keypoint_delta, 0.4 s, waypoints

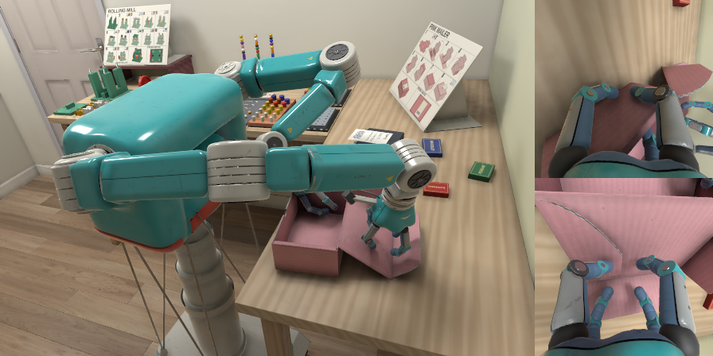R 181 556 616, -9 97 24, 89 -3 45, 46, tips 0 -28 122, 31 0 123, 0 31 123, -32 0 123. L 96 578 787, 64 75 -16, 76 -59 27, 29, tips 0 21 122, 19 0 122, 0 -22 122, -19 0 122. Base. Camera 609, -6 52 85, 99 11 0

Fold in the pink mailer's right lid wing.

R498510502487501491515499505t500485504i500500500m500500500r500500500 L499500500498502498505497500t500499500i500500500m500501500r499500501 B500500500
